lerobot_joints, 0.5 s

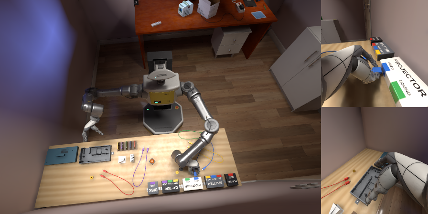R joints -10 86 50 118 -117 99 -82, 464 -540 244, 55 15 -82, 25 -97 0, 104, tips 9 -10 133, 25 112 135, 6 113 135, -11 113 131. L joints 90 40 -89 78 -129 102 -19, 750 225 31, 57 15 -81, 10 -99 -11, 5, tips 16 -36 133, 23 -66 135, 7 -49 68, -11 -47 60. Torso joints 453. Base. Camera 796 -13 1335, -45 -1 -89, 5 100 -3
{"right_j1.pos": -10.4, "right_j2.pos": 86.4, "right_j3.pos": 49.5, "right_j4.pos": 118.3, "right_j5.pos": -116.7, "right_j6.pos": 98.6, "right_j7.pos": -81.5, "right_grip.pos": 100, "right_thumb_x.pos": 8.8, "right_thumb_y.pos": -10.0, "right_thumb_z.pos": 133.1, "right_index_x.pos": 24.9, "right_index_y.pos": 112.3, "right_index_z.pos": 134.9, "right_middle_x.pos": 6.5, "right_middle_y.pos": 112.7, "right_middle_z.pos": 135.3, "right_ring_x.pos": -11.4, "right_ring_y.pos": 113.1, "right_ring_z.pos": 131.3, "left_j1.pos": 89.7, "left_j2.pos": 40.0, "left_j3.pos": -89.2, "left_j4.pos": 77.9, "left_j5.pos": -129.1, "left_j6.pos": 101.5, "left_j7.pos": -19.0, "left_grip.pos": 5, "left_thumb_x.pos": 16.2, "left_thumb_y.pos": -36.2, "left_thumb_z.pos": 133.4, "left_index_x.pos": 22.5, "left_index_y.pos": -65.9, "left_index_z.pos": 135.3, "left_middle_x.pos": 7.2, "left_middle_y.pos": -48.8, "left_middle_z.pos": 67.9, "left_ring_x.pos": -11.1, "left_ring_y.pos": -47.1, "left_ring_z.pos": 60.0, "t1.pos": 452.5, "forward.pos": 0.0, "left.pos": 0.0, "turn_left.pos": 0.0}

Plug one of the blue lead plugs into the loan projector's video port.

{"right_j1.pos": -10.4, "right_j2.pos": 86.5, "right_j3.pos": 49.4, "right_j4.pos": 118.3, "right_j5.pos": -116.7, "right_j6.pos": 98.5, "right_j7.pos": -81.5, "right_grip.pos": 100, "right_thumb_x.pos": 8.8, "right_thumb_y.pos": -9.9, "right_thumb_z.pos": 133.1, "right_index_x.pos": 24.9, "right_index_y.pos": 112.2, "right_index_z.pos": 134.9, "right_middle_x.pos": 6.5, "right_middle_y.pos": 112.7, "right_middle_z.pos": 135.4, "right_ring_x.pos": -11.4, "right_ring_y.pos": 113.1, "right_ring_z.pos": 131.4, "left_j1.pos": 89.4, "left_j2.pos": 38.8, "left_j3.pos": -89.2, "left_j4.pos": 74.5, "left_j5.pos": -129.8, "left_j6.pos": 99.8, "left_j7.pos": -20.6, "left_grip.pos": 0, "left_thumb_x.pos": 21.1, "left_thumb_y.pos": -76.6, "left_thumb_z.pos": 113.7, "left_index_x.pos": 24.7, "left_index_y.pos": -26.9, "left_index_z.pos": 113.2, "left_middle_x.pos": 7.2, "left_middle_y.pos": -48.9, "left_middle_z.pos": 67.9, "left_ring_x.pos": -10.8, "left_ring_y.pos": -46.4, "left_ring_z.pos": 60.3, "t1.pos": 452.5, "forward.pos": 0.0, "left.pos": 0.0, "turn_left.pos": 0.0}
